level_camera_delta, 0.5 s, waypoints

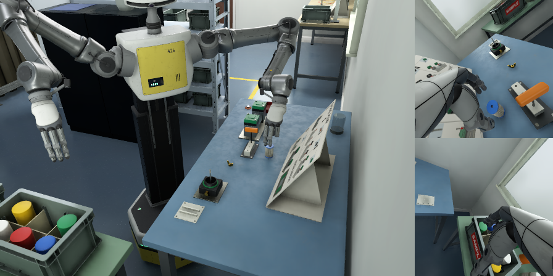R -482 553 867, 0 100 0, 44 0 -90, 104, tips 9 -10 133, 25 112 135, 7 113 135, -11 113 131. L 239 747 1184, 0 100 0, 36 0 93, 68, tips 12 -9 134, 26 -93 136, 7 -93 135, -11 -44 71. Base. Camera 841, -2 53 85, 100 4 0

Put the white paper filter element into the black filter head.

R500500500500500500500 L499539500500500500488t501494500i500506500m500507500r500500500 B500500500
